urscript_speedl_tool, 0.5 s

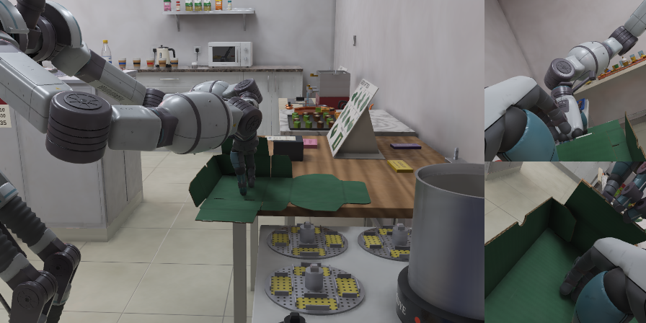R 4 418 1362, 6 100 0, 13 -1 99, 48, tips 21 23 153, 29 92 155, 6 92 155. L -7 298 1488, -10 80 -59, -13 58 81, 42, tips 22 -27 153, 30 -90 155, 6 -90 154. Base. Camera 492, 0 25 97, 100 1 0

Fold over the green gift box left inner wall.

speedl(in_tool([0.000, 0.000, 0.000, 0.00, 0.00, 0.00]), a=5) # right
rq_move(155) # right
set_thumb([0.002, 0.002, -0.001]) # right
set_index([0.000, 0.000, 0.000]) # right
set_middle([0.000, 0.000, 0.000]) # right
speedl(in_tool([0.005, 0.003, 0.079, 0.00, -0.09, 0.28]), a=5) # left
rq_move(163) # left
set_thumb([-0.002, 0.002, 0.001]) # left
set_index([0.000, 0.000, 0.000]) # left
set_middle([0.000, 0.000, 0.000]) # left
set_base([0.000, 0.000, 0.000])
